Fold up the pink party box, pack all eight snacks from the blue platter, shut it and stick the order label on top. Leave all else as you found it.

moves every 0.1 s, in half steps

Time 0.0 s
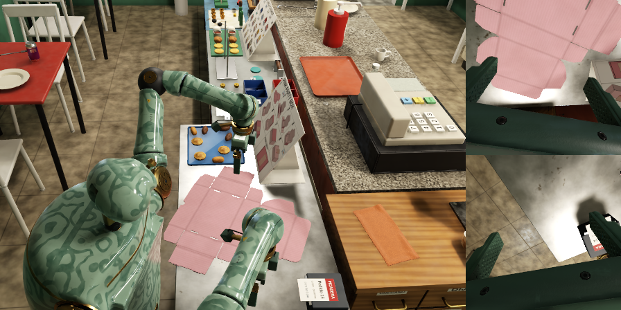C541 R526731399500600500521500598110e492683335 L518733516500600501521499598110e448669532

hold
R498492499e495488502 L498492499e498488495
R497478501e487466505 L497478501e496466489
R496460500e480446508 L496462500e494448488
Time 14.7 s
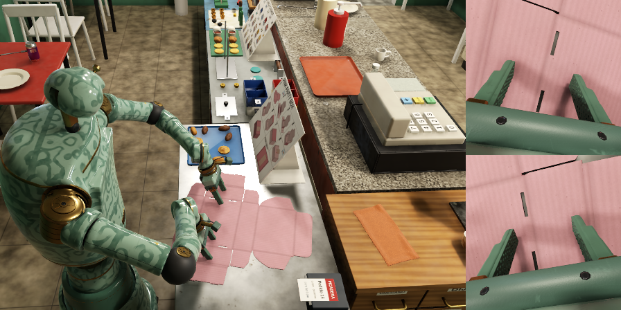C541 R495800476540592503488508401069e477726405 L503801538539591488488492401070e433744597

R531508459502480501500 L483506461498480504500
R533508460502478501500 L483506461496480503500
R533508460503478499500 L482506460496480503500
R531506464503480499500 L482506460496480503500
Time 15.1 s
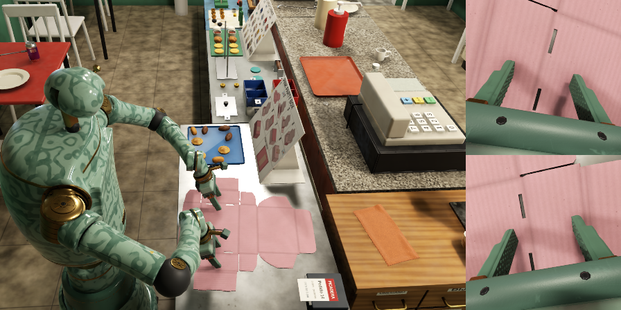C541 R502800467538592510506508400069e474723395 L499801530540591495505492400070e435748592

R520508476503488499500 L488506474
R507504490 L494502488496496503500
R498490495 L493488497
R490474493 L487472500
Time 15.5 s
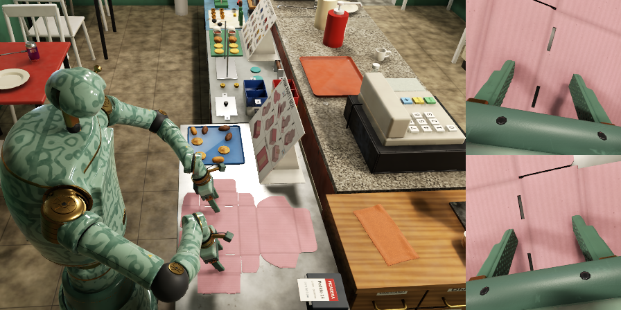C541 R504798464538592512509509401070e473722391 L498800528540592496509492401070e436749590

R468466484 L464466509
R443468475 L439470520
R429472468 L424474523
R423476465 L420478524
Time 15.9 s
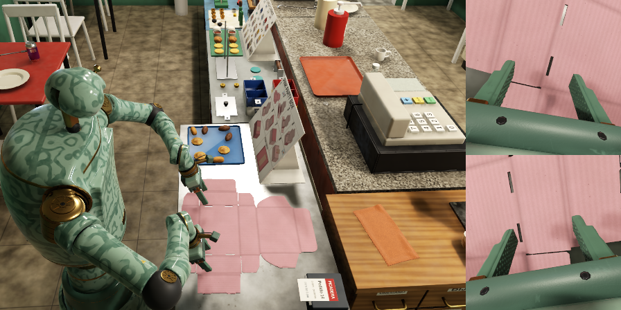C541 R492792458539591512509509401070e469719384 L485793531540592495509491401070e431746597

R423478463499500502500 L417478524
R428480465 L423480523
R454486480 L451488514
hold
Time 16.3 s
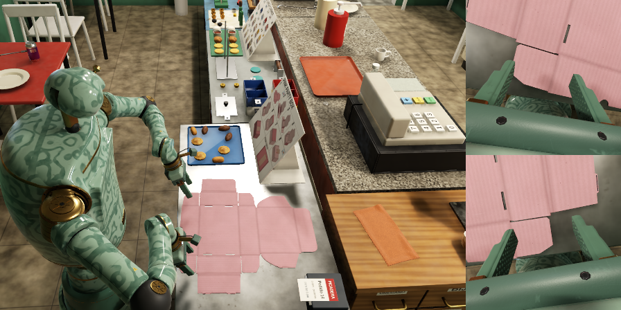C541 R479788453539591512509509401070e465717376 L472790535540591495509491401070e423743604

R498502499 L499502502
hold
hold
hold
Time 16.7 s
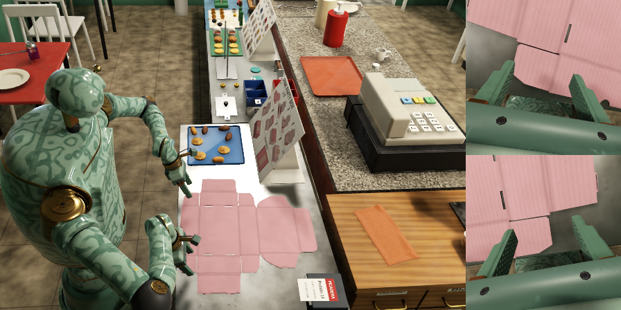C541 R479788453538592512509509401070e465718376 L472790535540592495509491401070e423743604

hold
R498498499
R497498501
hold
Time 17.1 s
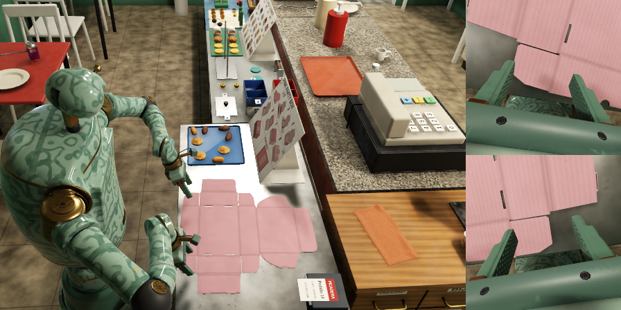C541 R479788453538592512509509401070e465717376 L472790535540592495509491401070e423743604

hold
hold
R493526514500504500500 L505526509500504500500
R486552529500508500500 L510550516500508500500
R485554531500508500500 L509554518500508500500
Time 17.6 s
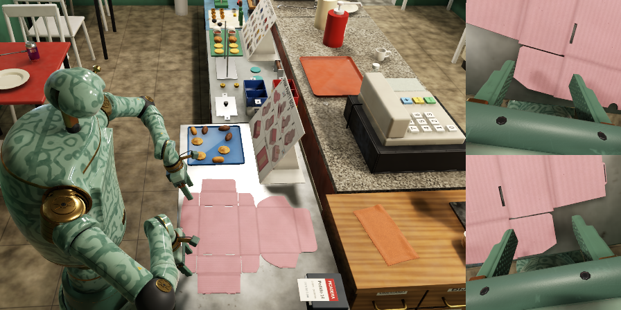C541 R478794456538592511506509401070e467722381 L473795537539592494506491401070e421743605

R490542522 L507544512
R493530510500502500500 L504532506498502499500
R497522501 L499522502
hold
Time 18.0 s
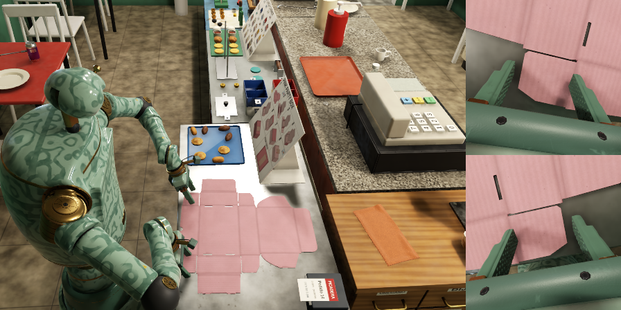C541 R477801459539592510504509400070e468727385 L474802538540592493504491400069e418744605

R500510500
L499512502499500502500
hold
R499508502 L498510499
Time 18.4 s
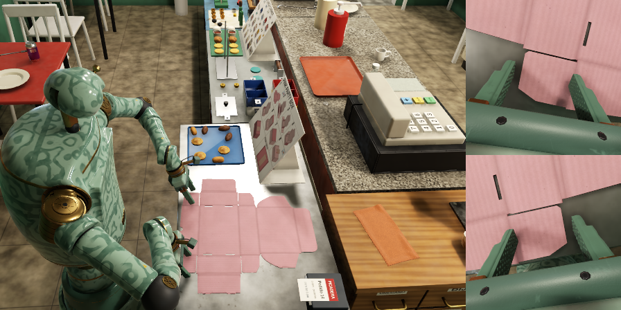C541 R477801459539592509504508400070e468728386 L474802538540591494504492400069e418745605

R498508508 L499510493
R499506515 L500508487
R499506521 L499506479
R499504524 L500504473
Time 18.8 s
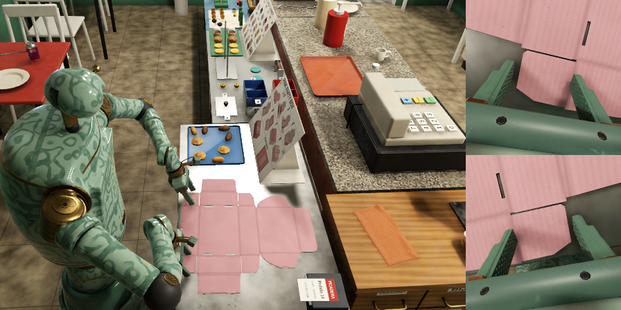C541 R476801460539592508504507400071e469728388 L474802537540592496504494400071e420746604

R500504518 L501502479
hold
hold
R503496508 L500494487
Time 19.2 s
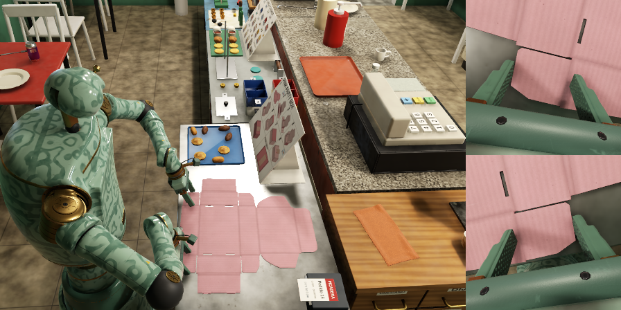C541 R476801461538592507503506400072e470728390 L474802536539592496505494400072e421747603

R502484510 L500484487
R500460518 L499460479
R498448523 L497448474
R499474506 L497476492
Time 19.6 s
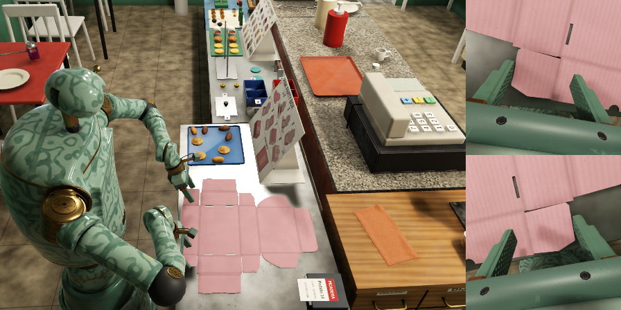C541 R476793463539592508504507400072e471725390 L474794534540592495504493400072e423745603

R500514482 L498516514
R500540478 L499538521
R498542486503500499500 L498542513
R498526504 L498526495
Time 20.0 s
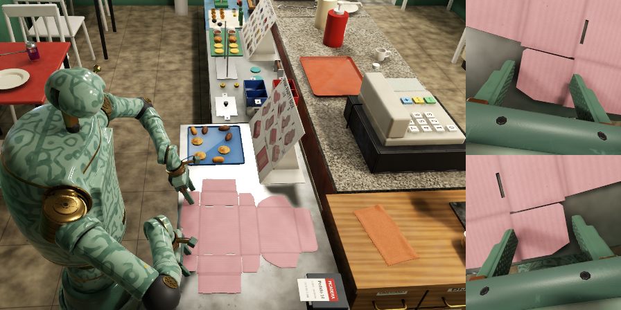C541 R476801459538592509504508400070e468728386 L474802538539592494504491400070e419745605

R500504518 L500504482
R503504499500500500500 L499500502
R501502498
hold
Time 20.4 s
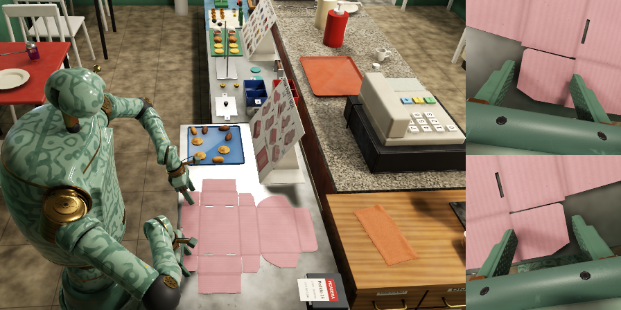C541 R477801459539592509504508400070e468728386 L474802538539592493504491400070e419745605

L500500500500500500500
hold
R500500504 L502500496
R500500513 L502500487
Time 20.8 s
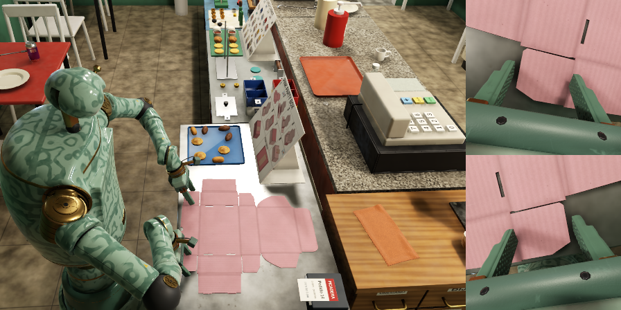C541 R477801460538592509504508400070e468728387 L474802537539592494504491400070e419745605

R501496521503500499500 L502496481
R503486517 L502486486
R500472513 L501474485
R498462519 L499464479
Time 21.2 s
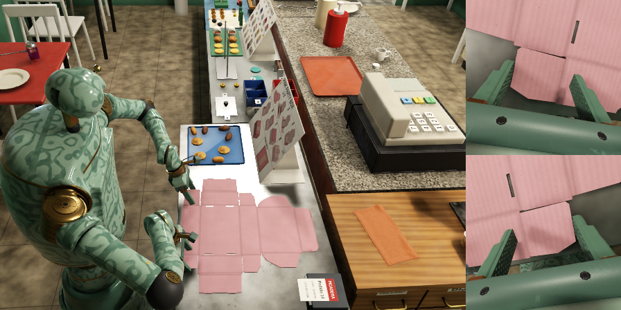C541 R477798462539592509503508400071e470727389 L474799535539592495504493400072e421746603

R499460526 L498460472
R500462533 L499460466
R500464542504498500493 L499464460496500500493
R500466551508498502500 L500466449491500500500
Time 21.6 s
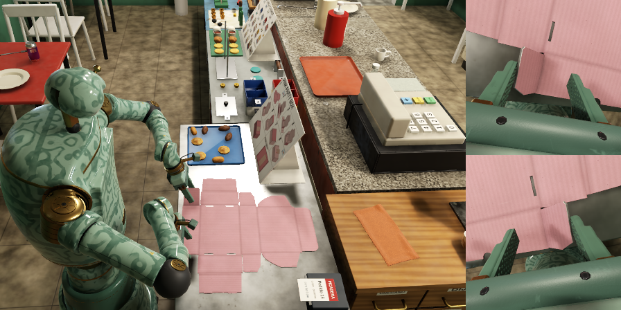C541 R477788470539592510504509401065e474723395 L475790528539592493505491401064e427746600

R498470555515498501478 L502472445485502499480
R497486552524500501500 L501484447476502499500
R497498543527500500500e495514493 L500494458473500500500
R498500523518500500500e504482500 L498498477483500498500
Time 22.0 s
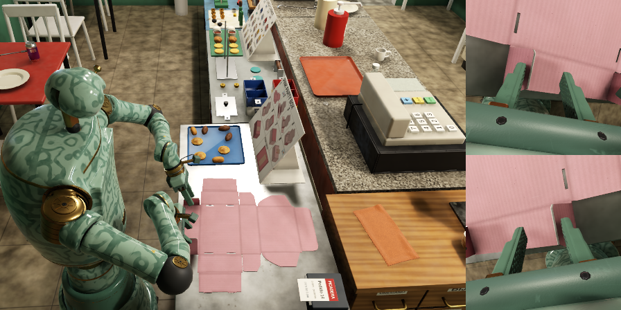C541 R476786479538590523504523403044e475724398 L475787518539590480504477403044e430748596

Re516450512 L499498493
Re520438523
Re520434527
R500500500502500501486e516438528 L498502499499500502486
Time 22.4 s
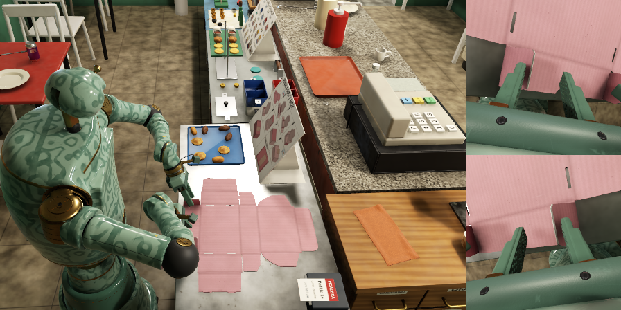C541 R476786480538589526504526404044e479712402 L475787518540589478504474403044e429748597

R500512513513500502500e504482511 L501514485488500501500
R499530530524500501500e493540488 L502530468473500500500
R499548535529500500500e485572480 L502546463470500499500
R498560532529500500500e480578482 L500558467472500498500
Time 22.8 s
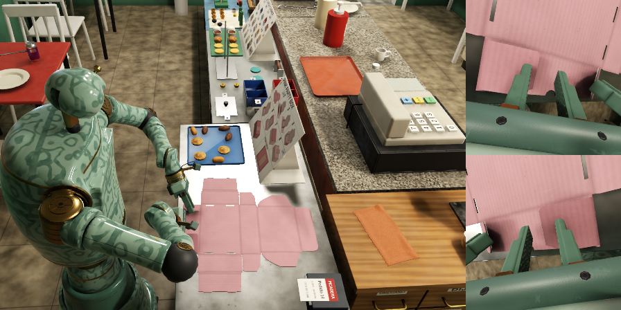C541 R476794486537584540503542409030e478716402 L475795511540584463504458409030e424752597

R497546521518500500500e484556488 L499544479481500498500
R497516505 L498516495
R500482491493500501500 L499480511509500500500
R501452474479500501500 L498452528521500501500
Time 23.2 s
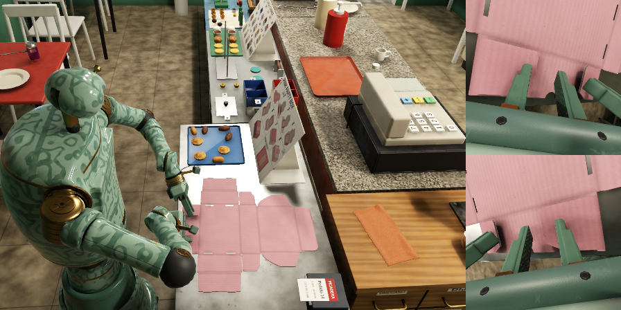C541 R476796487537583542504544410030e477721400 L475797511541583461504456410030e421754597

R502448459471500500500 L500450542529500500500
R498470448468500498500 L497472552533500500500
R498490448467500491500 L495492551534500494500
R495500455470500483500 L494502544529498485500
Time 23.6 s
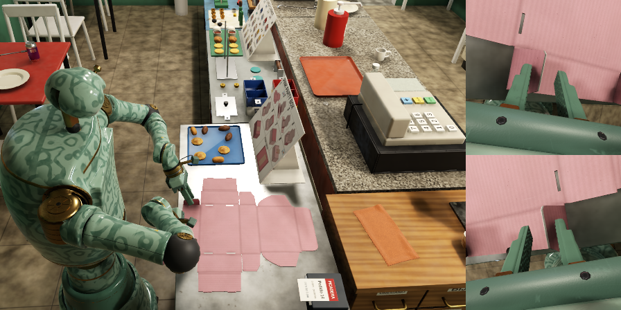C541 R476789476542588521505521402030e479709403 L474790522543589483503480402030e426748598

R493504463476500477500 L493506539524498478500
R491506467477502473500 L492508531521498475500
R496510476481502471500 L494510522518498471500
R501516485484502468500e503548550 L500514513515496469500
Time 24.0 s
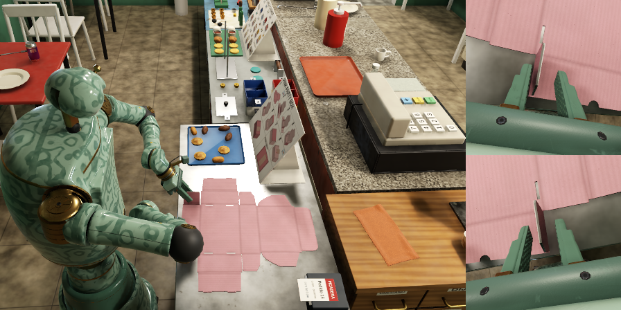C541 R475791470559580509507506400030e481711412 L473792528560580496502494400030e421751599

R505520494490504466500e496560549 L504520506511494468500
R508522502492506465500e495556557 L507522499509494467500
R505514503496504476500e495532547 L505516498507496477500
R501504503498500490500e497514521
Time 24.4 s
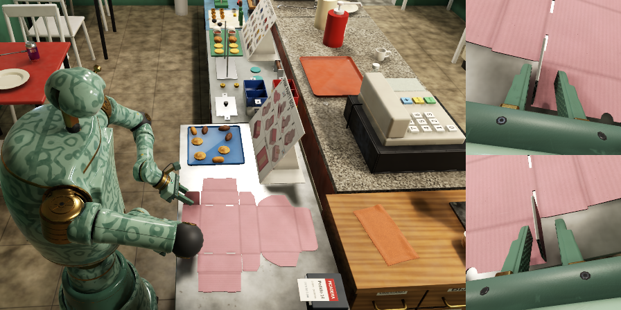C541 R476794470574567504504501400030e480721422 L474796528574567503504500400030e417756596

R500500500499500497500
hold
hold
R500500500500500500470 L500498500500500500470
